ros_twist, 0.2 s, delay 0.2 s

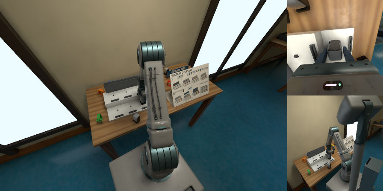R 524 -168 81, 0 0 -100, -99 12 0, 51. Base. Camera -6 113 786, 59 -32 -74, -47 -88 0

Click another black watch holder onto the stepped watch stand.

twist: {linear: {x: 0.037, y: -0.031, z: 0.164}, angular: {x: 0.00, y: 0.00, z: -0.09}}
gripper: {position: 0.051}
cmd_vel: {linear: {x: 0.000, y: 0.000}, angular: {z: 0.00}}
